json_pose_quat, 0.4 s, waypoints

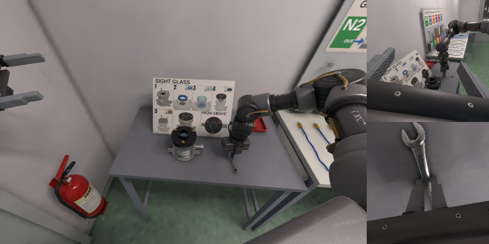R 455 -389 12, 0 0 -100, -26 -97 0, 12. L 554 181 476, 0 -100 4, -94 -1 -34, 110. Base. Camera 128 -28 639, 69 -25 -68, -34 -94 0
{"right": {"position": [0.455, -0.389, 0.012], "rotation": [0.000, -0.991, 0.130, 0.000], "gripper": 0.012}, "left": {"position": [0.554, 0.181, 0.476], "rotation": [0.412, 0.397, -0.569, 0.590], "gripper": 0.110}, "base": [0.000, 0.000, 0.000]}

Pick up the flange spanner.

{"right": {"position": [0.475, -0.378, 0.078], "rotation": [0.001, -0.993, -0.116, 0.000], "gripper": 0.000}, "left": {"position": [0.554, 0.180, 0.476]}}
